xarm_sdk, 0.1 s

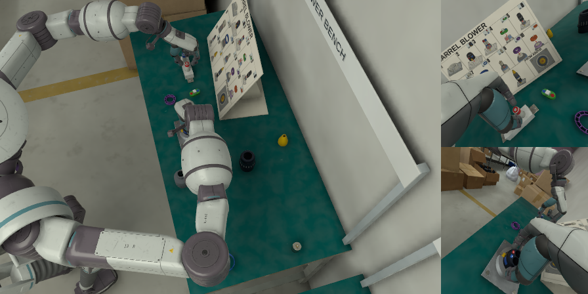R 690 -87 56, 1 0 -100, 30 95 0, 47, tips 22 22 153, 30 89 155, 5 90 154. L 861 141 73, -1 0 -100, -81 58 1, 14, tips 22 -34 153, 23 -82 155, 9 -54 93. Base. Camera 330 -762 1340, 28 36 -89, 78 -63 -2
right.set_servo_cartesian([690.5, -86.9, 56.0, 179.8, 0.6, 162.5])
right.set_gripper_position(339)
right.move_thumb(21.5, 21.8, 153.1)
right.move_index(29.7, 89.3, 154.8)
right.move_middle(5.2, 90.1, 154.5)
left.set_servo_cartesian([861.0, 140.6, 72.9, 179.5, -0.2, -125.7])
left.set_gripper_position(102)
left.move_thumb(21.7, -33.7, 153.1)
left.move_index(23.3, -82.5, 154.7)
left.move_middle(8.6, -54.3, 92.7)
base.move(0.0, 0.0, 0.0)

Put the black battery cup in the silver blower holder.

right.set_servo_cartesian([689.5, -87.2, 56.0, 179.8, 0.6, 162.5])
right.set_gripper_position(382)
right.move_thumb(21.5, 17.8, 153.1)
right.move_index(29.7, 94.3, 154.8)
right.move_middle(5.2, 95.1, 154.5)
left.set_servo_cartesian([861.0, 140.6, 67.9, 179.6, -0.1, -125.7])
left.set_gripper_position(67)
left.move_thumb(21.7, -37.7, 153.1)
left.move_index(23.3, -78.5, 154.7)
base.move(-0.1, -0.1, 0.0)
